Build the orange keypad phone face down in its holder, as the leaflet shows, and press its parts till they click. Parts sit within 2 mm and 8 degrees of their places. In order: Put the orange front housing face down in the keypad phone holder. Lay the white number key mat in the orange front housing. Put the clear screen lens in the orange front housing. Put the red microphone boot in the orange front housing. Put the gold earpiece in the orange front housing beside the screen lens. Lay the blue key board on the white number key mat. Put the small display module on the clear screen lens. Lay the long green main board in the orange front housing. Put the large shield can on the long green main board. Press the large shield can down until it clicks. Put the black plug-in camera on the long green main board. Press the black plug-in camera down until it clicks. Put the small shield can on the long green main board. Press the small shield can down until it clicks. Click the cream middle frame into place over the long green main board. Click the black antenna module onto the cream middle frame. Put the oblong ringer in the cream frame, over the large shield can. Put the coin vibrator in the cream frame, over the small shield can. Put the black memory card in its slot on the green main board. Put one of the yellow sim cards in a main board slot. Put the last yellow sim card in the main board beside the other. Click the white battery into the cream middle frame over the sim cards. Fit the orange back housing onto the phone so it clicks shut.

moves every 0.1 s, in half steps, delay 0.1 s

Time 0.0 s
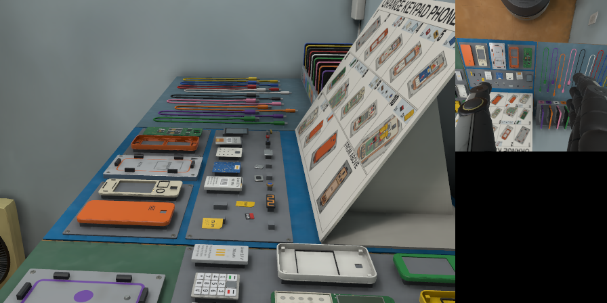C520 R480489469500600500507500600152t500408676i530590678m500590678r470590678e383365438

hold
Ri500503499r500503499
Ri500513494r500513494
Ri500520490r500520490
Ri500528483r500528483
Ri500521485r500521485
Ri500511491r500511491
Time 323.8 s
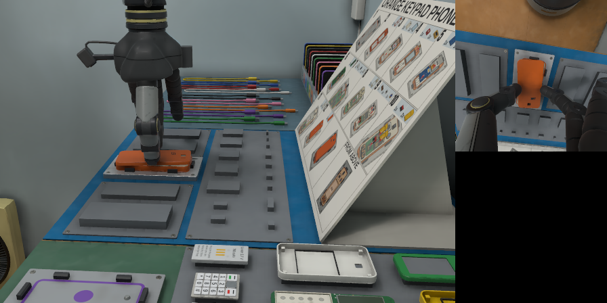C520 R471560423500600499496501600036t500469676i530623659m500528678r470624657e406395413

Rt500505500
Rt500505500m500496500
Rt500505500m500496500
Rm500496500
Rt500502499i500502498m500497499
Rt500505498i500499501m500493498r500496503
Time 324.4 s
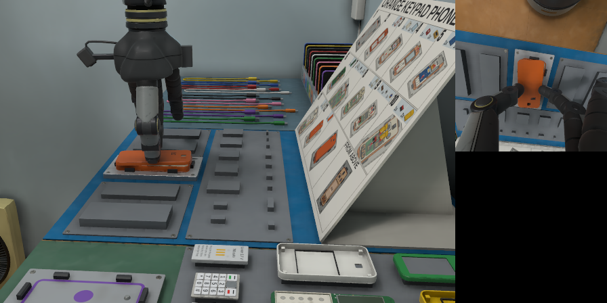C520 R471560423500600499496501600027t500474676i530622660m500525678r470624657e406395413

Ri500495504r500493506
Ri500493505r500492507
Ri500493505r500495504
Ri500492506r500496503
Ri500492505
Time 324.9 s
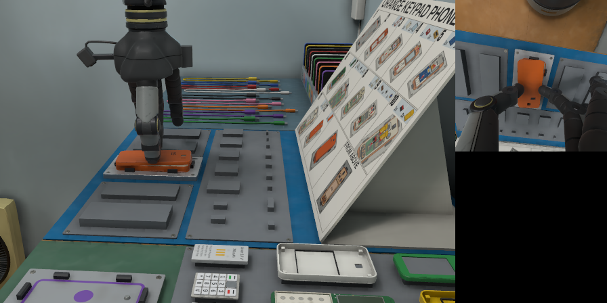C520 R471560423500600499496501600027t500474676i530613666m500525678r470614666e406395413

hold
R500496500
R500492500i500495503r500498501
R502486499i500494503
R506480500
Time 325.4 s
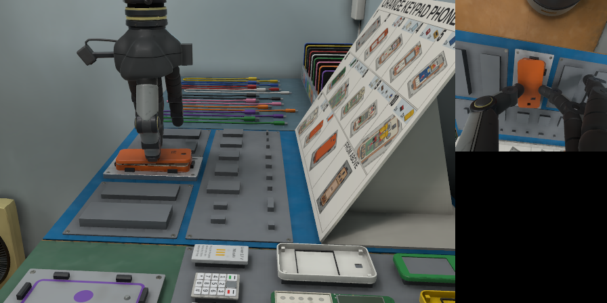C520 R471558423500600499496501600027t500474676i530603672m500525678r470610668e405394413

R527482499501502502500r500496502
R548490495502506501500r500495503
R563498495502510499500r500495503
R565498495500510500500r500495503
R565498497500508500500
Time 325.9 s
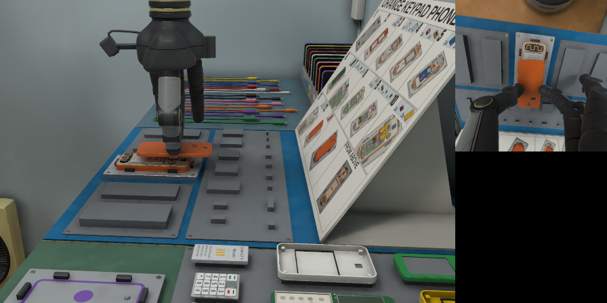C520 R482556423500600500502500600027t500474676i530600673m500525678r470605672e408398412

R562500498500508500500
R548500495499506498500
R532498497499504498500
R516498500
R510500499
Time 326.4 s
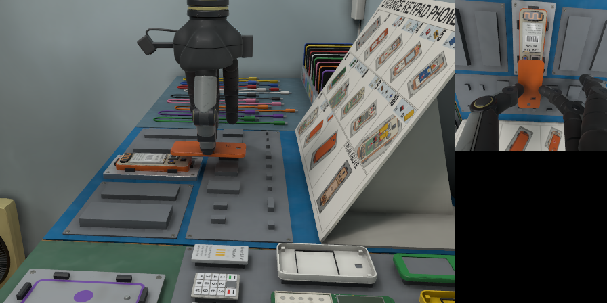C520 R493556422500600500506500600027t500474676i530600673m500525678r470603673e412404413

hold
hold
R500500500
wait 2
R494500500
R486500502
R473500501
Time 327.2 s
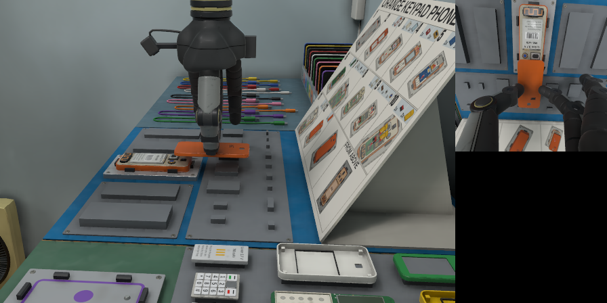C520 R493556422500600500506500600027t500474676i530600673m500525678r470603673e412404413

R463500502
R451500503
R443500503
R439500504
R441500504
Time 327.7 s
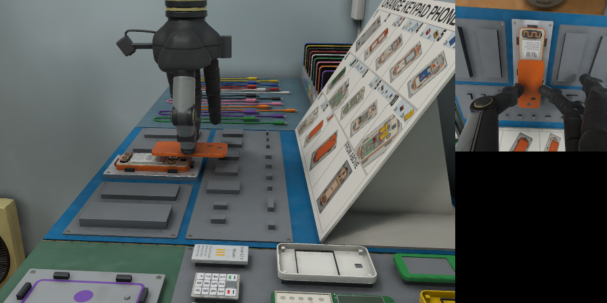C520 R484556423500600500506500600027t500474676i530600673m500525678r470603673e408398413

R445504503
R453506503
R469510502
R488512501
R498510501
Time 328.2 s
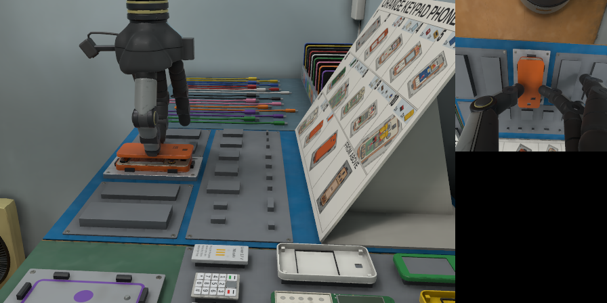C520 R471557423500600500506500600027t500474676i530600673m500525678r470603673e405393413

R500506500
hold
hold
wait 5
R500502500
R500508500
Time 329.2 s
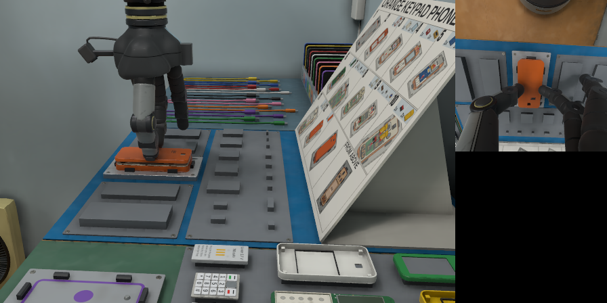C520 R471559423500600500506500600027t500474676i530600673m500525678r470603673e405394413

R500514500
R500516500
R500516500
R500522500
R500528500
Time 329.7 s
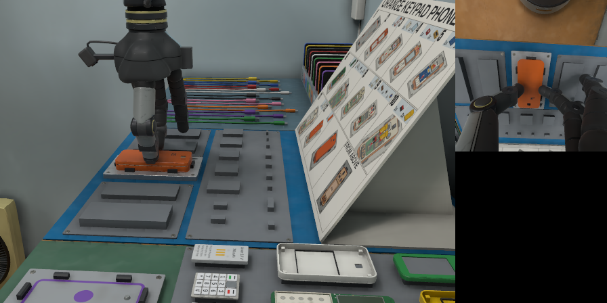C520 R471560423500600500506500600028t500474676i530600673m500525678r470603673e406395414

R500530500
R500532500502500499500
R500534500
R500536500
hold
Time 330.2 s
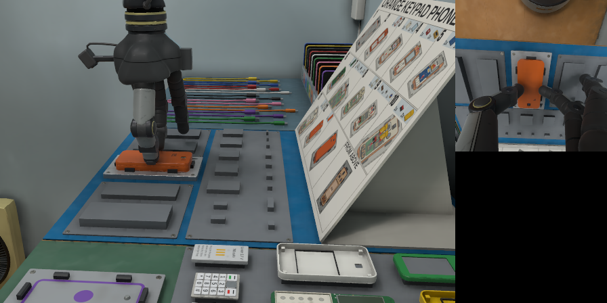C520 R471560423501600500506500600028t500474675i530600673m500525677r470603673e407395414

hold
R500532500t500504500i500502499m500494500r500501499
R500528500t500501500i500512493m500497500r500510494
R500522500t500497501i500516490m500502501r500519487
R500514500t500496501i500516489m500503501r500519486
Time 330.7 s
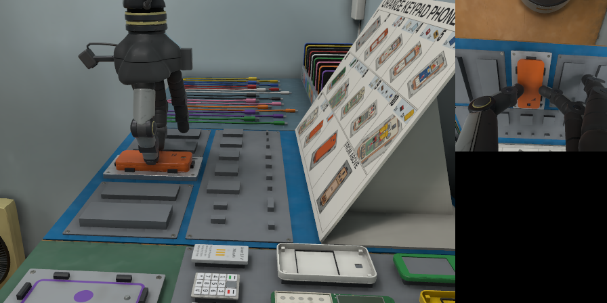C520 R471561423501600500506500600029t500474675i530610668m500525676r470612667e406395414

R500506500t500495502i500513490m500504502
R500498500t500494502i500510493m500505502r500506495
R499494498t500494502i500506495m500505502
R499492498t500494502m500501501r500501499
Rt500498500m500499500
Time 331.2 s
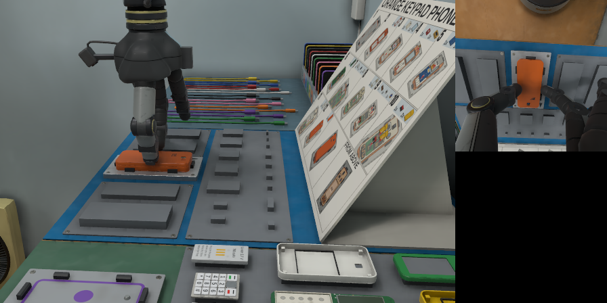C520 R471560423500600500506500600038t500469676i530624657m500530678r470625657e406395413

Rt500501500
Rt500502499r500503497
hold
hold
R490484501t500497500m500503500
R479464500t500493500m500506500
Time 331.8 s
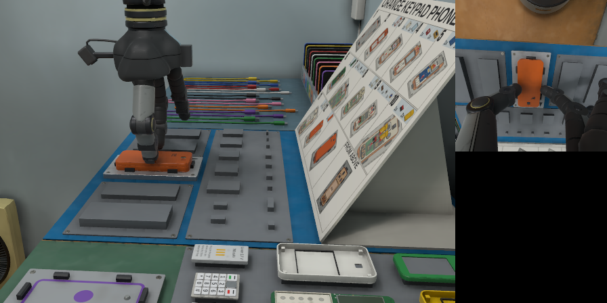C520 R470558423500600501506499600037t500469676i530624657m500529678r470622659e405393413

R465440499t500490500m500510500
R455426502t500489500m500511500
R451420501499502502500t500489500m500511500
R451420501
R457428501
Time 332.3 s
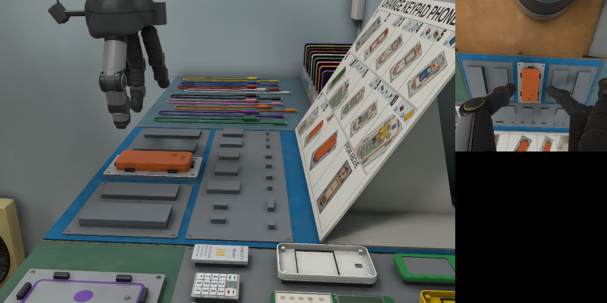C520 R461542423500600500507500600063t500456676i530624657m500542679r470622659e394381414

R465440499t500497500
R475460499
R485478500
hold
R498498501
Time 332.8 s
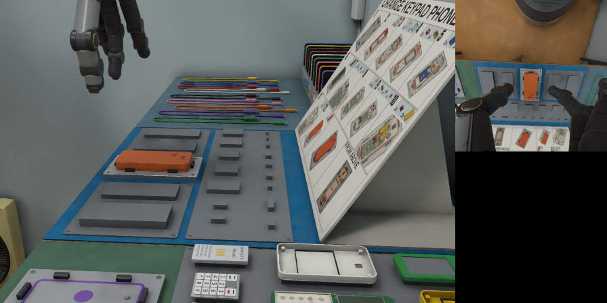C520 R454531424500600500507500600069t500453676i530624657m500545678r470622659e382370416

hold
hold
hold
hold
hold
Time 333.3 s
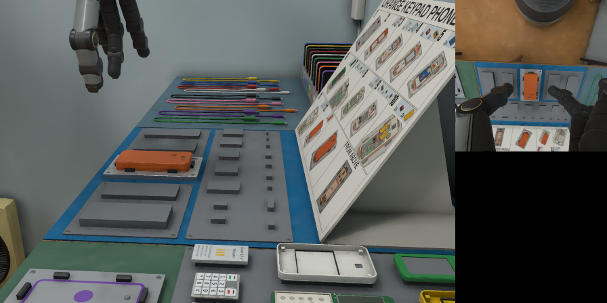C520 R454531424500600500507500600069t500453676i530624657m500545678r470622659e382370416

hold
hold
hold
hold
hold
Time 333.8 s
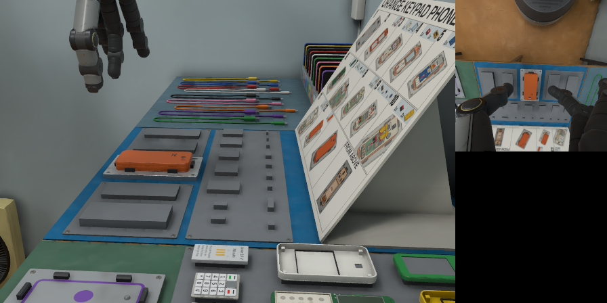C520 R454531424500600500507500600069t500453676i530624657m500545678r470622659e382370416

done
